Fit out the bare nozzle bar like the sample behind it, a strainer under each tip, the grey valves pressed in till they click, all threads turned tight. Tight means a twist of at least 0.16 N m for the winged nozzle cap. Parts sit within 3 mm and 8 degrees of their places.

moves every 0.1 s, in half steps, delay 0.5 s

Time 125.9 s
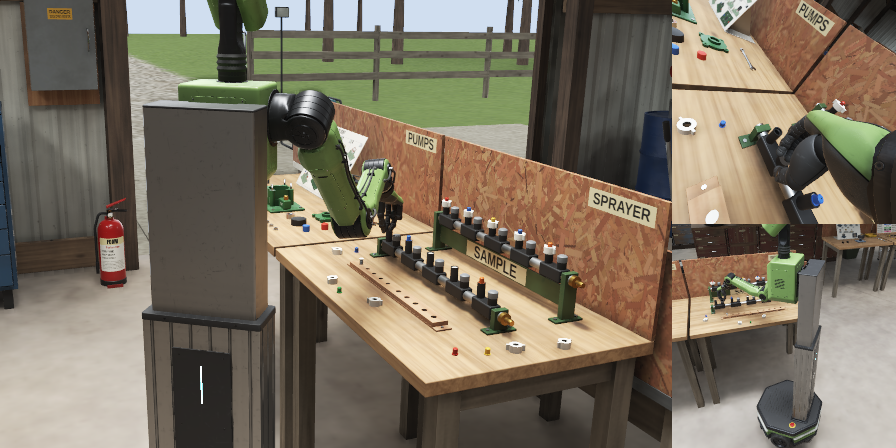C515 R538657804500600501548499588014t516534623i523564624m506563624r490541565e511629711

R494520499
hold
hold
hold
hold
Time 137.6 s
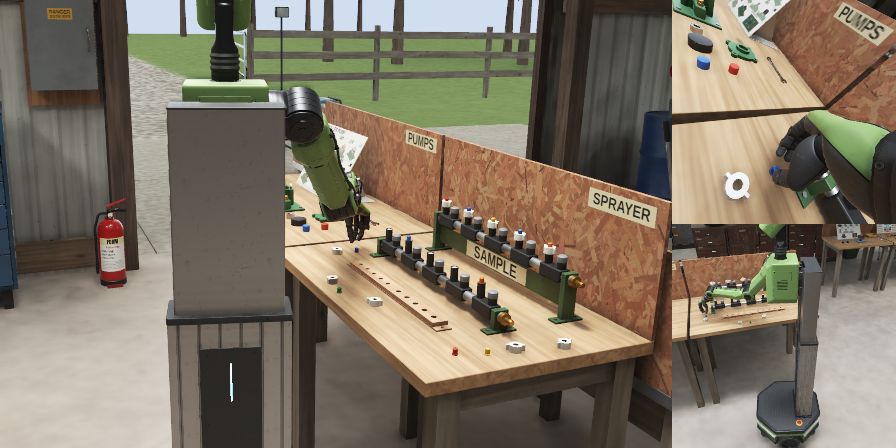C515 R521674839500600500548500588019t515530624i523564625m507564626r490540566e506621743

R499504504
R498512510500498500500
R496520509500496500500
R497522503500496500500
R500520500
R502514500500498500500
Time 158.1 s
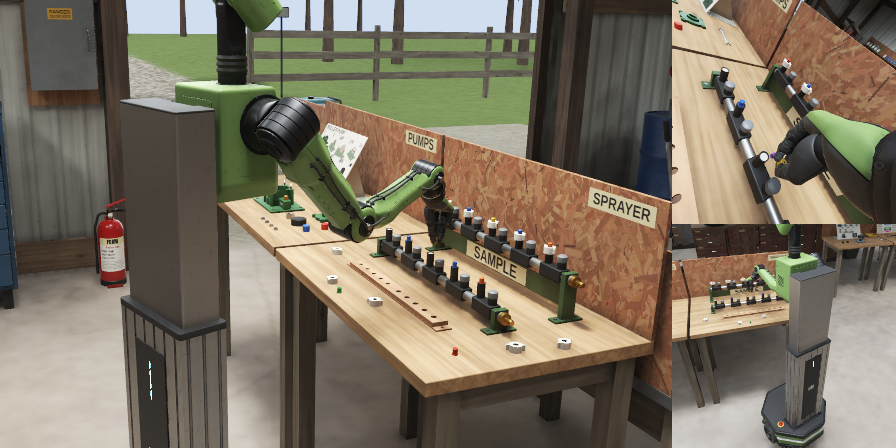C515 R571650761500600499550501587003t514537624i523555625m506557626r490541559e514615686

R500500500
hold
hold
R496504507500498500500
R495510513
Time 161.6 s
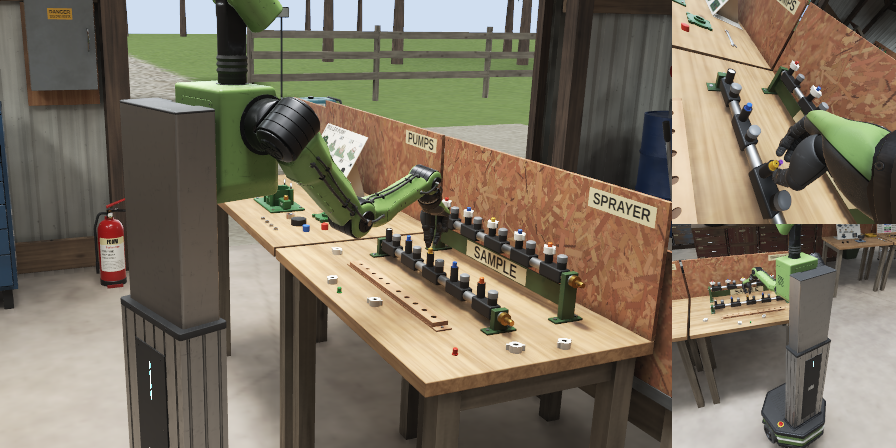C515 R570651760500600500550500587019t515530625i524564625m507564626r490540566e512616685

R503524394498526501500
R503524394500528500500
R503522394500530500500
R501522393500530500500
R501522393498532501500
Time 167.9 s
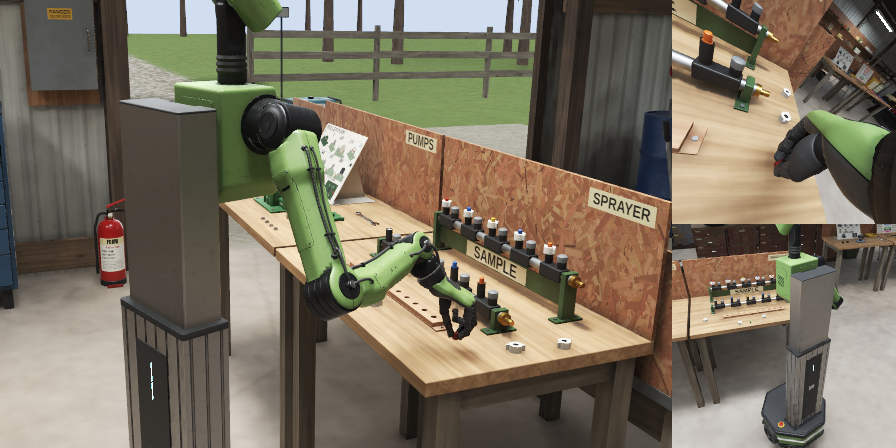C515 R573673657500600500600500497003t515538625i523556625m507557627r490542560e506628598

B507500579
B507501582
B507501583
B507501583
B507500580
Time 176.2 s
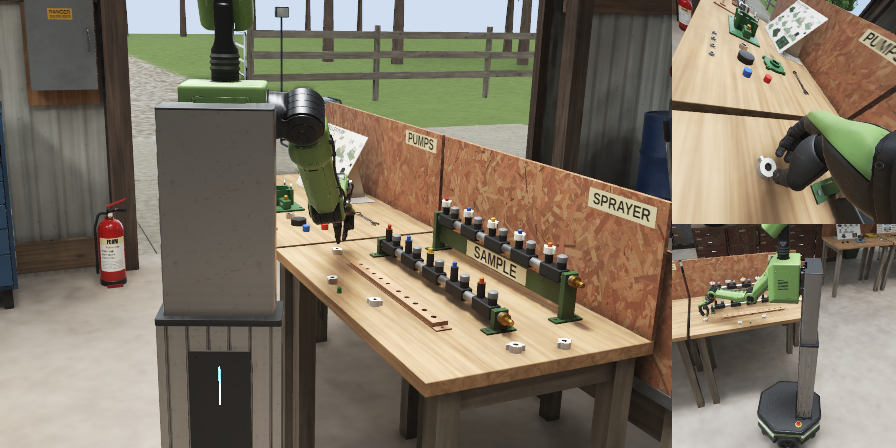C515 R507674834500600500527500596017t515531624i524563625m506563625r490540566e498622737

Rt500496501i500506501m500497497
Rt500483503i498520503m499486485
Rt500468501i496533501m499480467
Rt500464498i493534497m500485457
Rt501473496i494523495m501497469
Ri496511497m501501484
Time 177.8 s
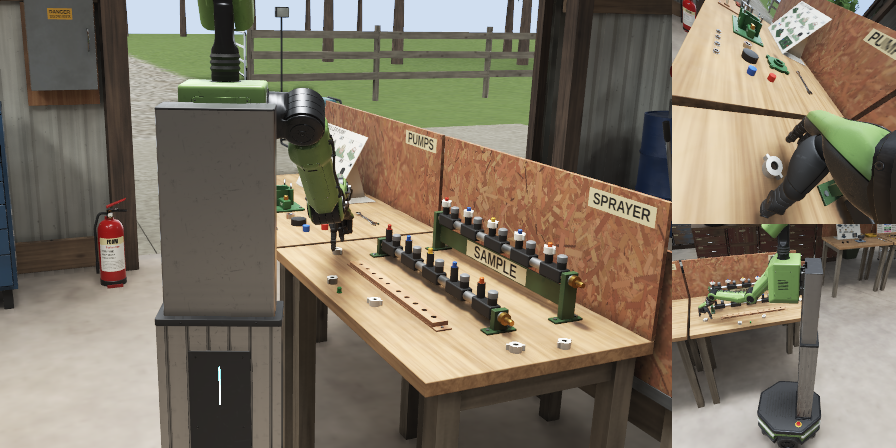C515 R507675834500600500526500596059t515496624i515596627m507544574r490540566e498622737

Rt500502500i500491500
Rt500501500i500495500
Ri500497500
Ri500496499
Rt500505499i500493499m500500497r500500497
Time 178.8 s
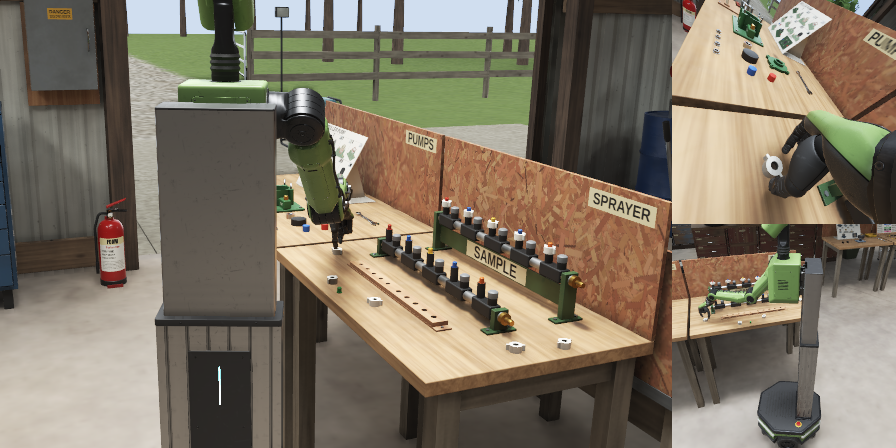C515 R507675834500600500526500596024t515519624i515572625m507544574r490540565e498622737

hold
R497506505500498500500
R494512507
R494520507500498500500
R497524503500498500500
R500520502
R500514500
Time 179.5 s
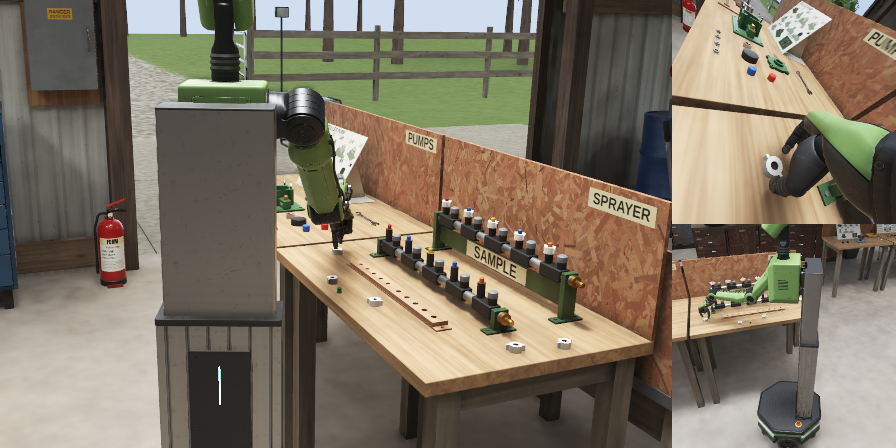C515 R507676834500600500526500597025t515519625i515574626m507544575r490540566e497621737

hold
hold
hold
Rt500506500i500494500
hold
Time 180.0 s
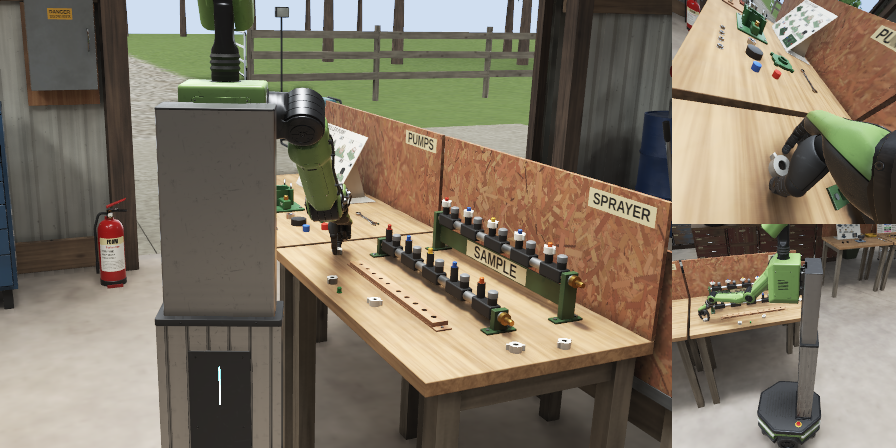C515 R506681835500600500525500597025t515519625i515574626m507544575r490540566e497620739

Rt500506500i500494500
Rt500505500i500494500
Rt500505500i500494500
Rt500502499i500497499
Rt500506498i501494498m500500498r500500499
Rt501510497i502490497m500500497r500500497
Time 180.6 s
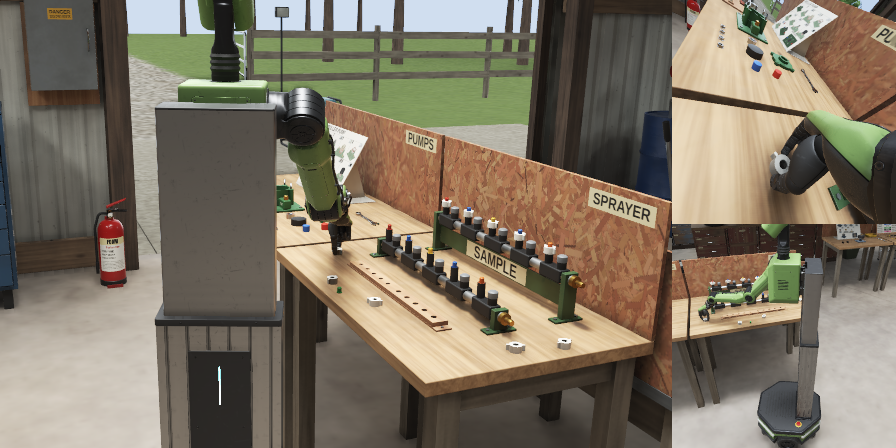C515 R506681835500600500525500597016t515524625i515569626m507544575r490540566e497620739

Rt501512497i502489497m500500497
Rm500500497r500500497
Ri501489497m500500497r500500497
R500500500m500500497r500500497
Rm500500497r500500497
R500490500
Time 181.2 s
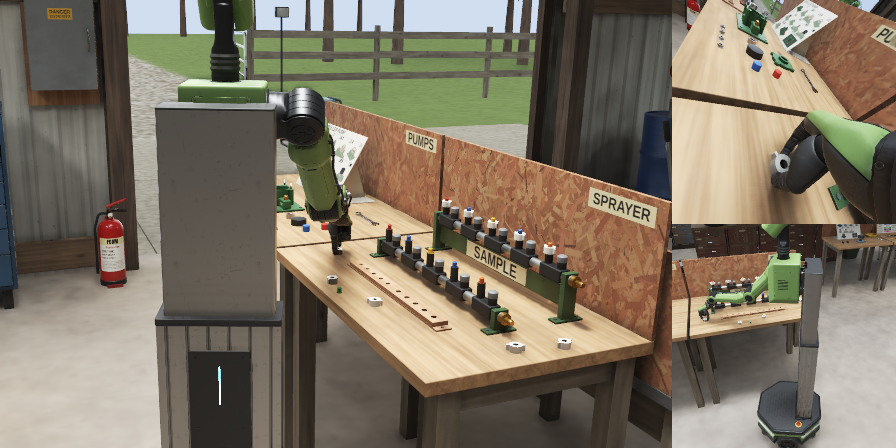C515 R506681835500600500525500597013t515526624i516566625m507544572r490540564e497620739

R502472499500502500500m500500497r500501497
R514450495500506500500
R531430491500512500500m500500497r500501498
R553422486500520500500
R569426478500526500500m500501498r500501499
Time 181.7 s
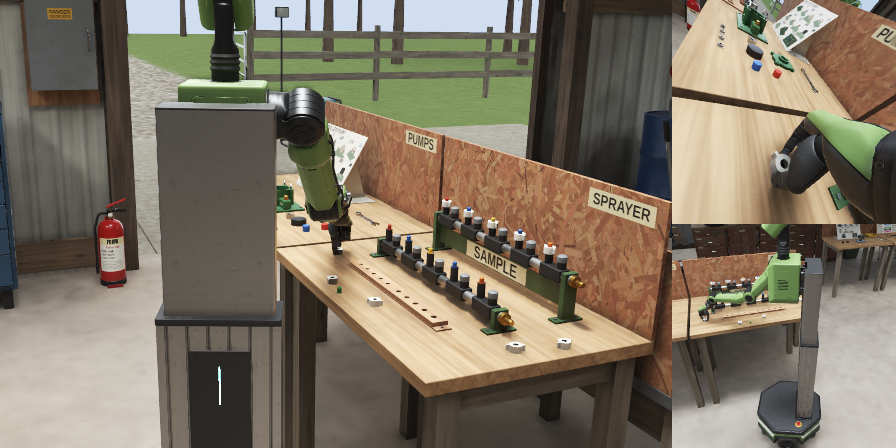C515 R506680835500600500525500597013t515527624i515566625m507544567r490540560e497620739

R580436474500530500500
R587442474500532500500
R589444474498534500500
R589448472498534500500
R585458473500532500500
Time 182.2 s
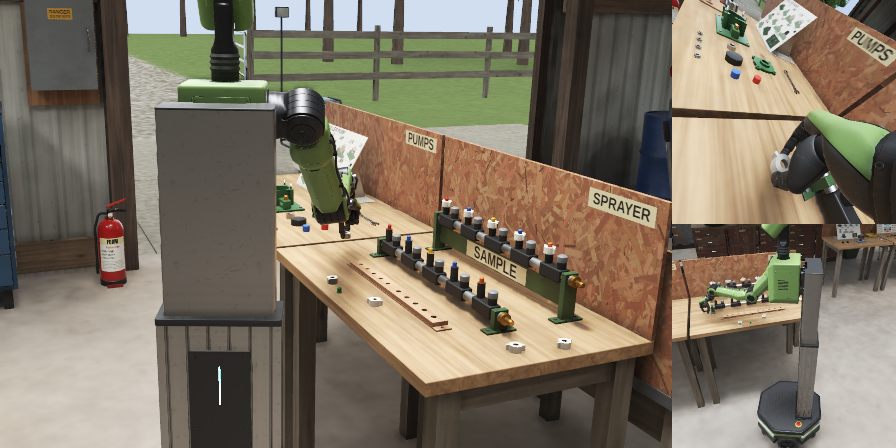C515 R516664832500600500538500593013t515527624i515566625m507544564r490542557e503621735

R578474476500530500500
R560494482500522500500
R535512490
R515518496
R505510497
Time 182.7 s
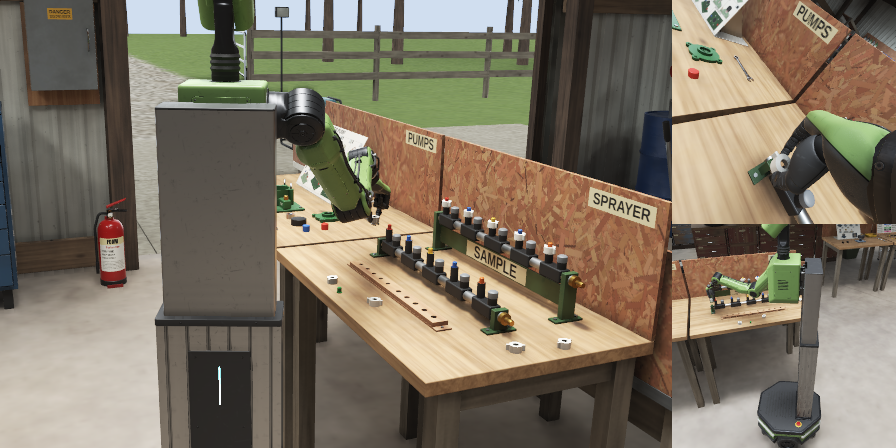C515 R538650825500600500564500577013t515527624i515566625m507545563r490542556e516618733

R502502499500500500500
R500500498
hold
hold
hold
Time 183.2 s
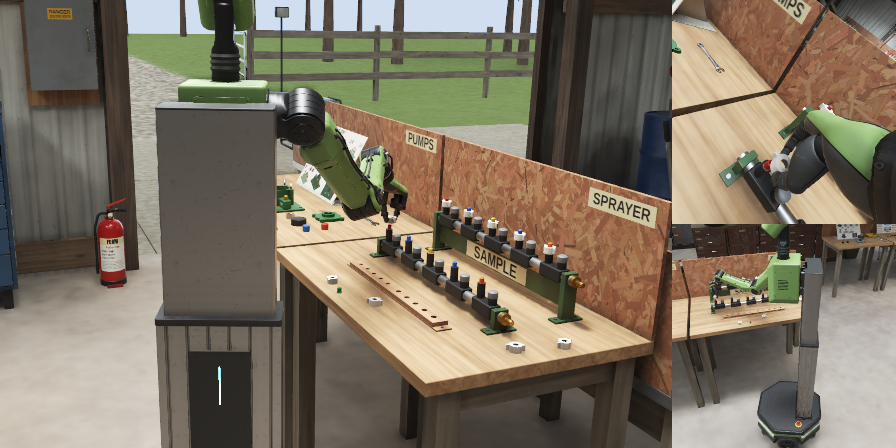C515 R547651822500600500571500571013t515527624i515566625m507545563r490542556e520617732

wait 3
R493504513500496500500
R489510522500490500500
R491516518
R496522507500496500500
R500522502
R500522498500498500500
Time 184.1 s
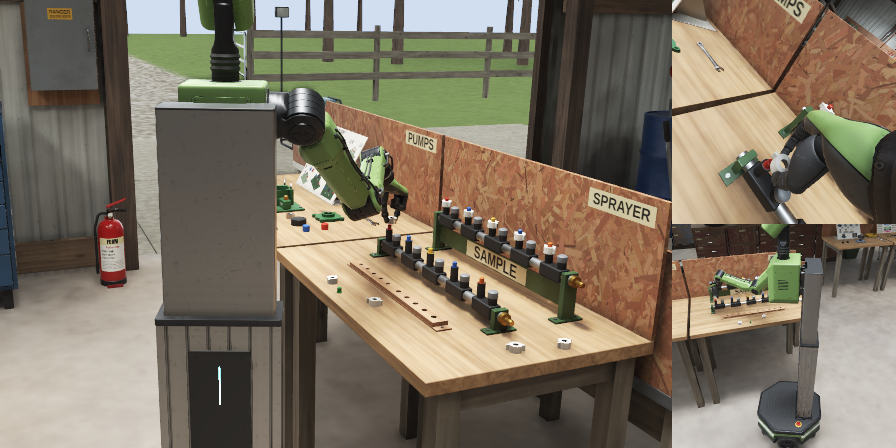C515 R547652823500600500570500571013t515527624i515566625m507545563r490542556e520616733

R498518500
R498516500500498500500
R500512500
R500510500t501509498i501491498r500501499
R500506500
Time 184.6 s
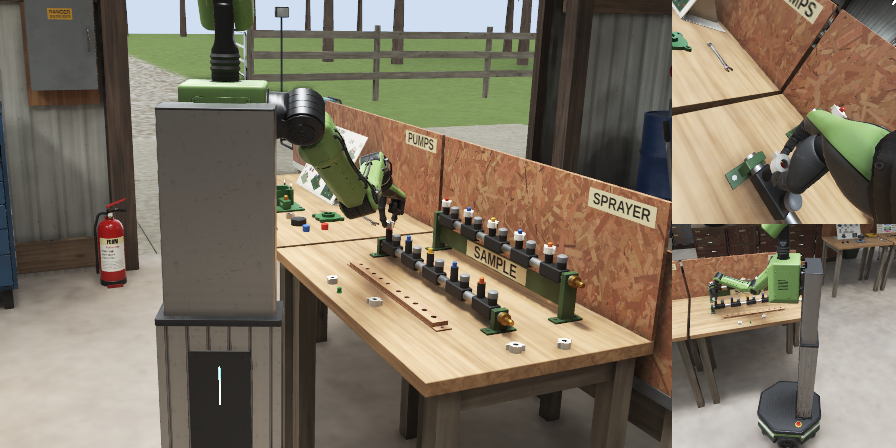C515 R546657825500600500567500574013t515527624i515566625m507545563r490542556e518616734

Rt501510498i501490498
Rt502511498i502489497
hold
Rt501508498i501492498
Rt500503499i500497499
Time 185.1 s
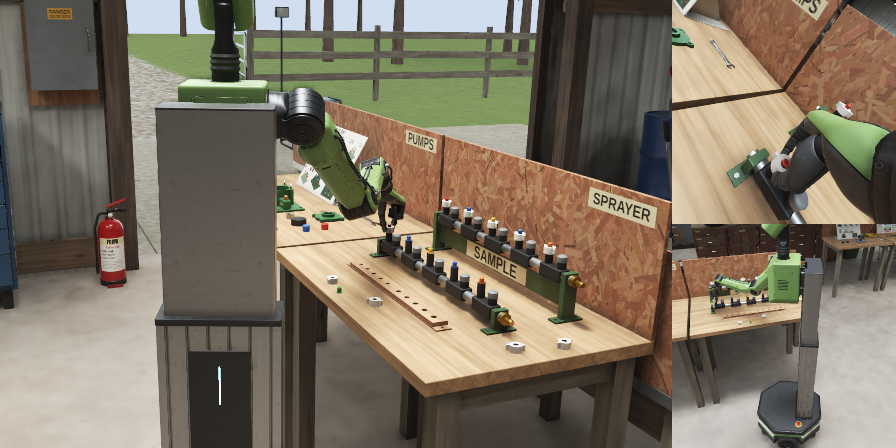C515 R546660825500600500566500575013t515527624i515566625m507545563r490543556e518617734

Rt500499500i500501500
Rt500498500i500502500
Rt500497500i500503500
Rt500496500i500504500
Rt500488500i500512500m500499505r500498504
Ri500512500m500498507r500497506
Rm500498507r500498508
Ri500503500m499500506
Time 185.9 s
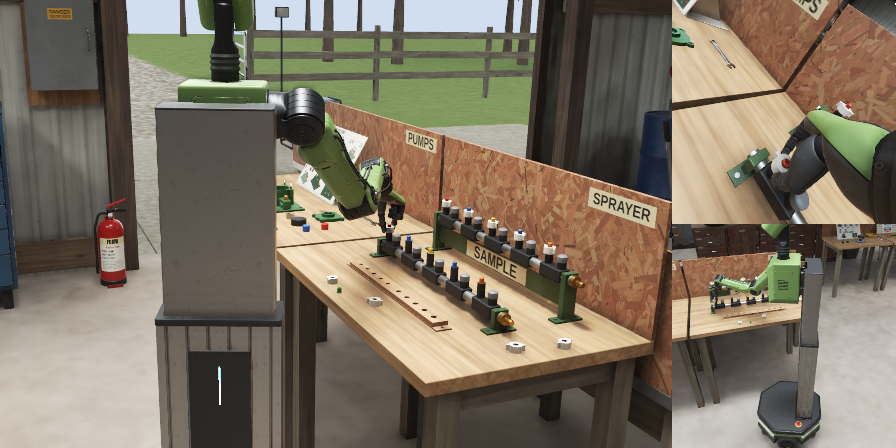C515 R546660826500600500566500575017t515524624i515568625m507545563r490543555e518617734

Rr500500504
Rm500501503
Rr500500502
Rm500500501
hold
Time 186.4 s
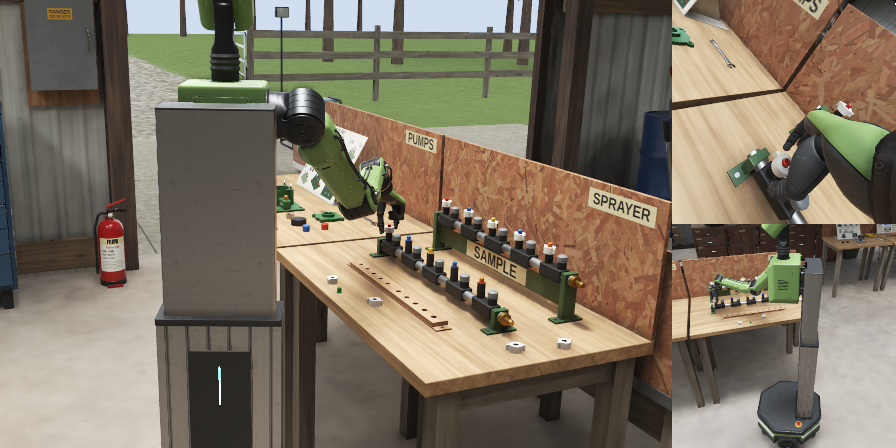C515 R546660825500600500566500575034t515513624i515581625m507543571r490540563e518617734

hold
R497496485500502500500
R497494470500506500500
R497496462500508500500
R494498464500506500500
R488500466500504500500
R482500471
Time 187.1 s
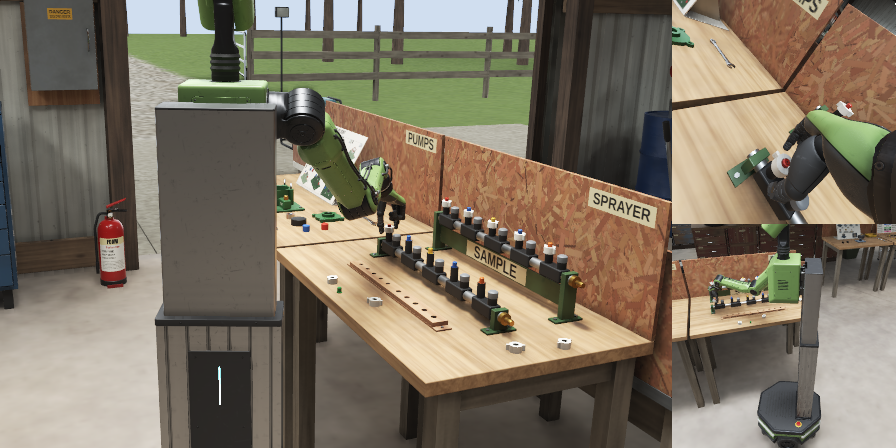C515 R545660825500600500567500574035t515512624i515581625m506543574r490541566e518617733

R475500477500498500500
R468500486500494500500i501497500
R464502497498490500500
R463500509498488500500i502495500
R468502523500486500500
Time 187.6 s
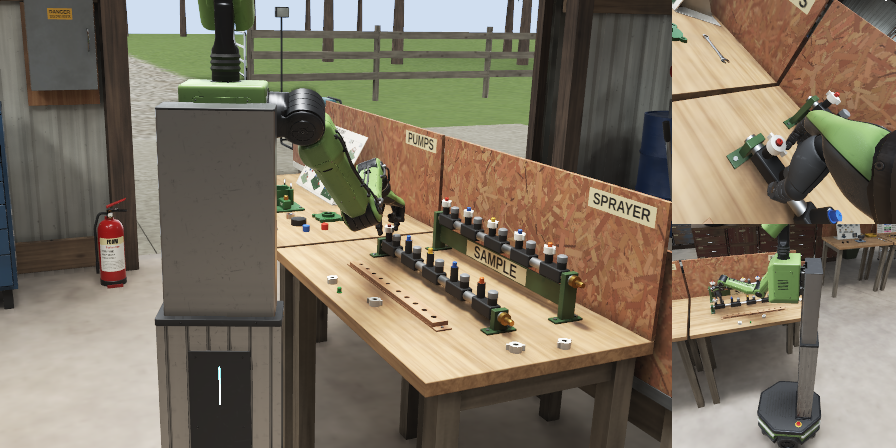C515 R544659815500600500570500571036t515512624i514583625m506543574r490541566e520622724

R479502534500488500500
R493502537500492500500
R504500536i502501501
R515502530
R523502524500502500500i501504501
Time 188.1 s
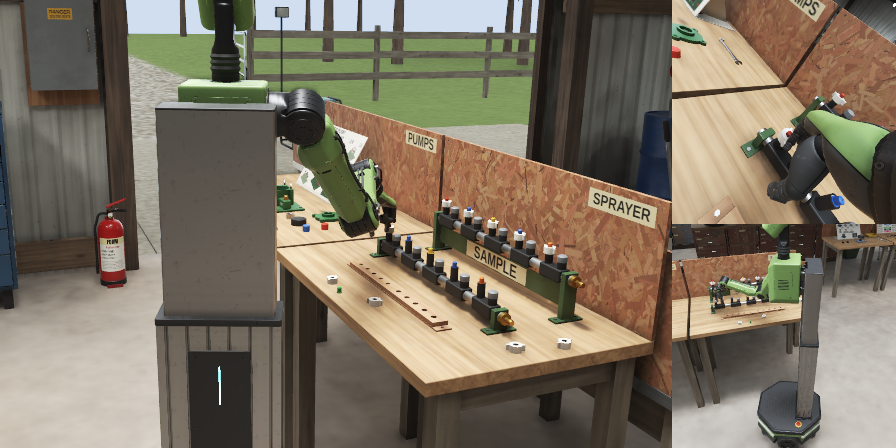C515 R536659815500600500564500577034t515512624i514580625m506543574r490541566e517625723

R530502513500506500500
R533500502500508500500i499505500
R531500489500510500500
R525500481500512500500i498504499
R517500473500510500500i498503499
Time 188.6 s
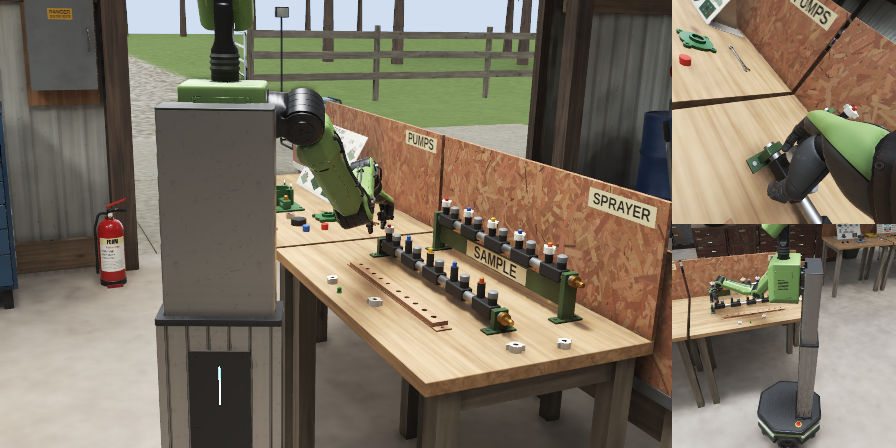C515 R538659823500600500562500579033t515512624i517578626m506543574r490541566e515621730

R508500467500508500500
R496500466500506500500i498499500
R485500468i498497500
R475500475500498500500i499495500
R469500482500494500500i500493500
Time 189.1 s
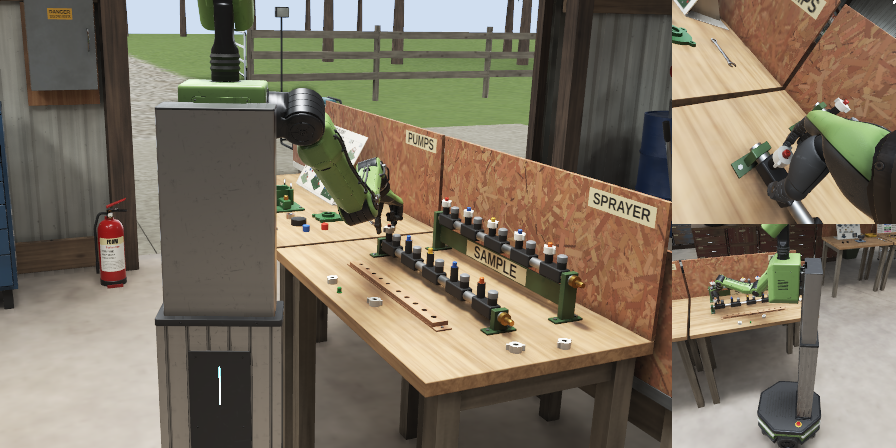C515 R544660821500600500568500573036t515512624i516584625m506543574r490541566e519620729

R464500495500490500500i501492500
R463500509500488500500i502492500
R468500523500486500500i502495500
R479502534500488500500i502497500
R491502537500492500500i502498501
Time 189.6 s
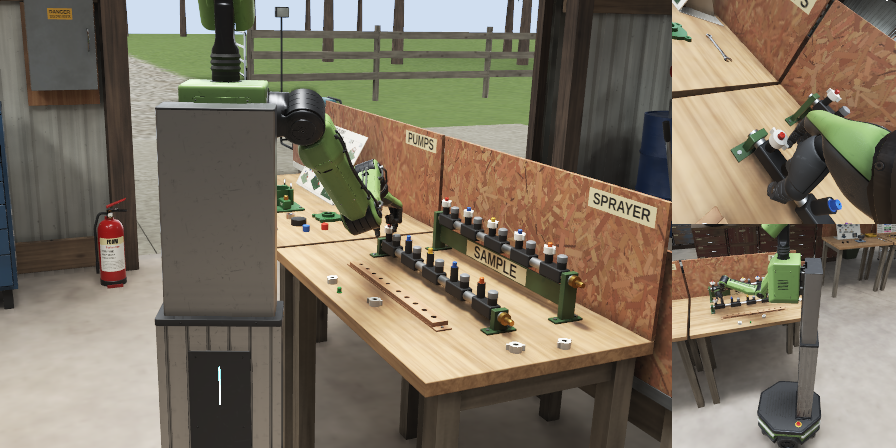C515 R541660813500600500569500572037t515512624i513586625m506543574r490541566e520624722

R504502536i502500501
R518500529i501502501
R525500523500502500500i501504500
R530500513500506500500i500506500
R532500504500508500500i500506500
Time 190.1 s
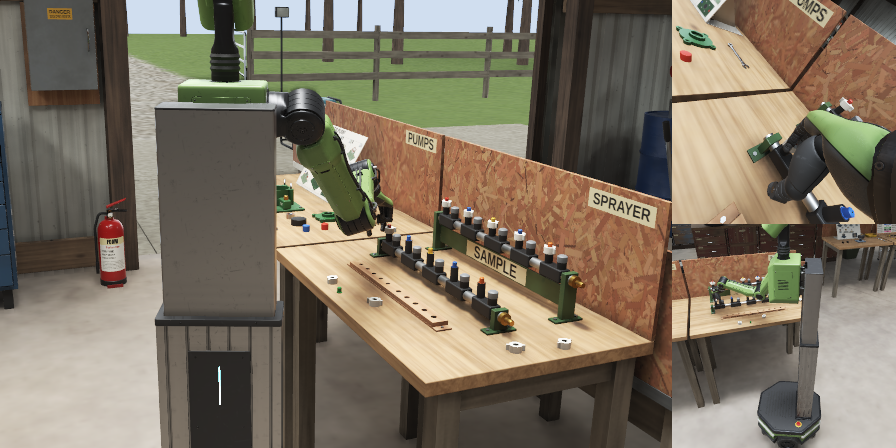C515 R535660819500600500562500579032t515512624i515577625m506543574r490541566e516624726

R531502491500510500500i499506500
R525502481500512500500i499505500
R517500471500510500500
R508500467500508500500i498502500
R499500469500506500500i498499499
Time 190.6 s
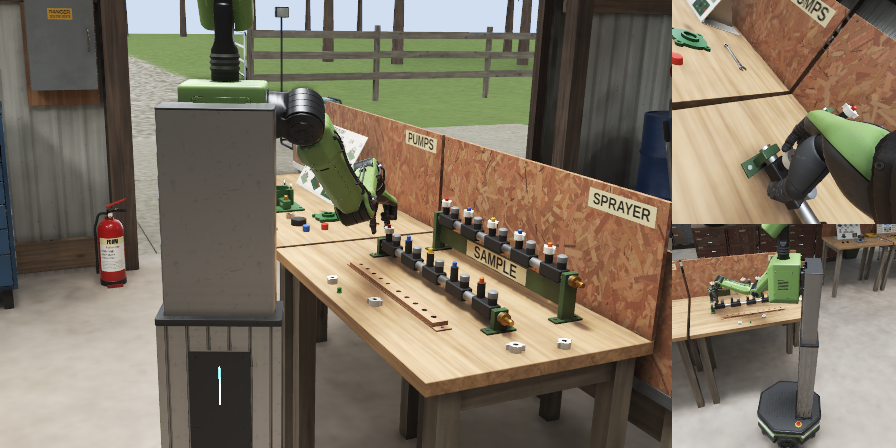C515 R541660824500600500564500577034t515512624i517579626m506543574r490541566e516619731

R492500475
R486500482i499495500
R483500486500498500500i499494500
R482500489i500491500
R483500492498498500500i501488500
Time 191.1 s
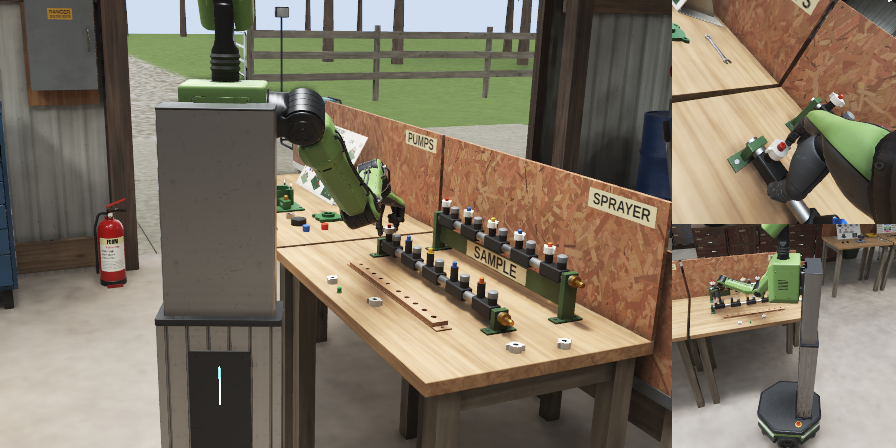C515 R544660818500600500570500572037t515512624i515587625m506543574r490541566e520621726

R485498494498498500500i502484501
Ri502481501
Ri503479500
Ri503477500
R488500497i504475499
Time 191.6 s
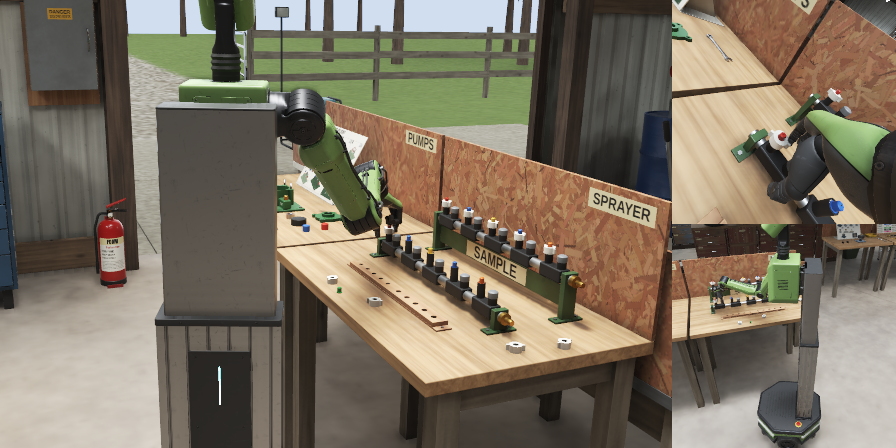C515 R542660815500600500569500572040t515512624i513592624m506543574r490541566e520623723

Ri504473499
R488500497500498500500i504472498
Ri504471498
Ri504471497
R496498501500502500500i504470497
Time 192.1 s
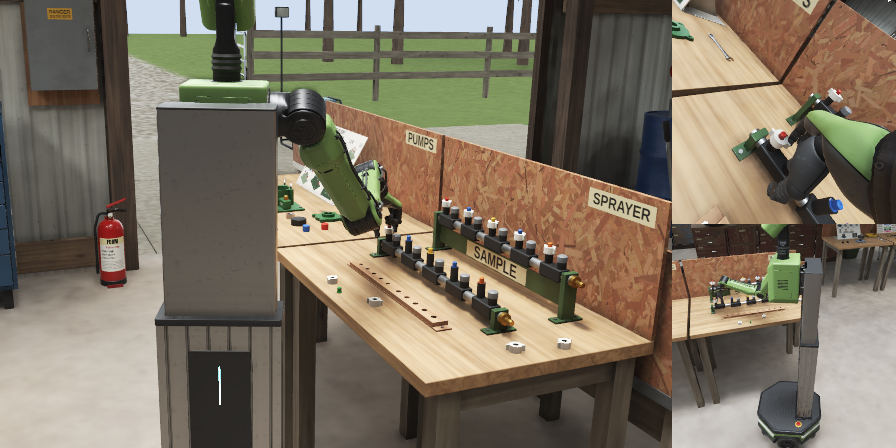C515 R542660814500600500569500572040t515512624i513591625m506543574r490541566e520623723

R509494506500506500500i505470496
R511484505500506500500i504471496
R502470499500506500500t500501500i502484498
R489454495t500504500i499500500
R476446496500498500500i499505500
